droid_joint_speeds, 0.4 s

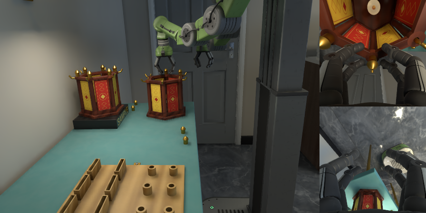R joints 80 -11 65 58 121 146 -113, 152 -616 191, 0 0 -100, -90 43 0, 51, tips 18 -33 147, 18 33 147, -18 32 146, -18 -32 146. L joints -58 37 24 44 141 125 14, 384 -317 213, -1 -12 -99, 100 -1 -1, 32, tips 18 24 147, 18 -24 147, -18 -24 147, -18 24 147. Torso joints 820. Base. Camera 264 1043 455, 12 -94 -31, -99 -10 -6

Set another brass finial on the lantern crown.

[0.00, 0.00, 0.00, 0.00, 0.00, 0.00, 0.00, 0.60, 0.000, 0.000, 0.000, 0.000, 0.000, 0.000, 0.000, 0.000, 0.000, 0.000, 0.000, 0.000, 0.02, -0.08, 0.25, 0.03, -0.21, 0.34, -0.19, 0.74, 0.000, 0.000, 0.000, 0.000, 0.000, 0.000, 0.000, 0.000, 0.000, 0.000, 0.000, 0.000, 0.000, 0.000, 0.000, 0.000]
